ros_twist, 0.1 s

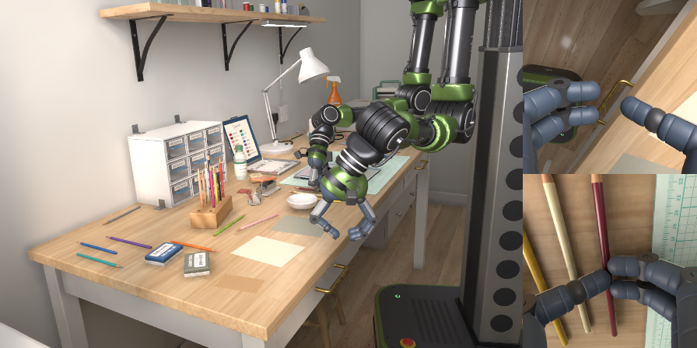R 429 45 747, 0 -1 -100, -33 -94 1, 0, tips 0 -8 129, 12 7 131, -12 7 131. L 350 543 817, 0 0 -100, 100 9 0, 17, tips 0 18 129, 12 -16 130, -12 -16 130. Base. Camera 348 1323 1188, 20 -94 -28, -98 -19 -6

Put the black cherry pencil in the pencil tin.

right_twist: {linear: {x: 0.006, y: -0.012, z: 0.057}, angular: {x: 0.00, y: 0.00, z: 0.00}}
right_gripper: {position: 0.000}
right_thumb: {thumb_x: 0.000, thumb_y: 0.000, thumb_z: 0.000}
right_index: {index_x: 0.000, index_y: 0.000, index_z: 0.000}
right_middle: {middle_x: 0.000, middle_y: 0.000, middle_z: 0.000}
left_twist: {linear: {x: 0.000, y: 0.000, z: 0.000}, angular: {x: 0.00, y: 0.00, z: 0.00}}
left_gripper: {position: 0.017}
left_thumb: {thumb_x: 0.000, thumb_y: 0.000, thumb_z: 0.000}
left_index: {index_x: 0.000, index_y: 0.000, index_z: 0.000}
left_middle: {middle_x: 0.000, middle_y: 0.000, middle_z: 0.000}
cmd_vel: {linear: {x: 0.000, y: 0.000}, angular: {z: 0.00}}
